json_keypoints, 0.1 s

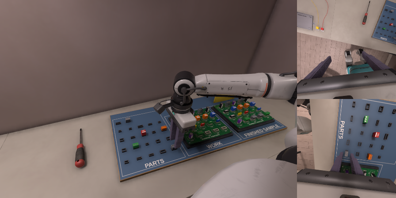R 343 -394 62, 0 0 -100, 91 -42 0, 30. L 350 130 394, 0 0 -100, 0 -100 0, 128. Base. Head -42 34. Camera 135 -60 525, 61 -56 -57, -68 -74 0
{"right": {"points": [343.3, -394.5, 182.0, 320.7, -384.2, 62.0, 365.8, -404.8, 62.0]}, "left": {"points": [350.2, 129.7, 514.2, 350.1, 55.7, 394.2, 350.2, 203.7, 394.1]}, "base": [0.0, 0.0, 0.000], "head": [-0.741, 0.601]}

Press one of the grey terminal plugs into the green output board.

{"right": {"points": [343.3, -394.6, 165.0, 320.7, -384.2, 45.0, 365.8, -404.8, 45.0]}, "left": {"points": [350.2, 129.8, 514.0, 350.2, 55.7, 394.1, 350.3, 203.7, 394.0]}, "base": [-0.1, 0.0, 0.000], "head": [-0.740, 0.601]}
